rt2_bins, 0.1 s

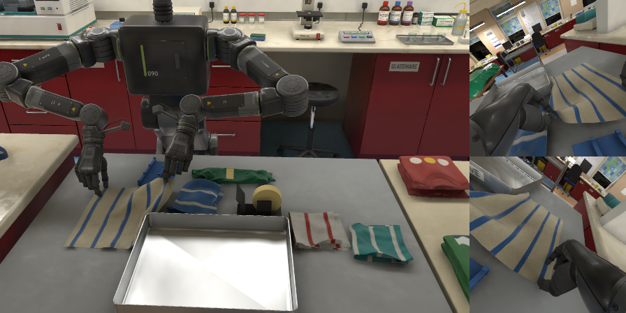R 406 -158 815, 0 9 -100, 100 -7 -1, 18, tips 15 23 125, 15 70 125, 6 43 75, -10 40 66, -21 39 60. L 427 53 872, 20 -26 -95, -98 1 -21, 0, tips 16 -41 124, 18 -55 125, 6 -45 62, -10 -43 56, -22 -42 51. Base. Camera 1400 282 1520, -86 -3 -51, -3 100 0

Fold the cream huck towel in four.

0 128 128 128 128 128 128 255 128 134 126 129 122 127 128 128 126 128 128 126 128 128 126 128 128 128 128 128 128 255 128 128 128 128 128 128 128 128 128 128 128 128 128 128 128 128 128 128
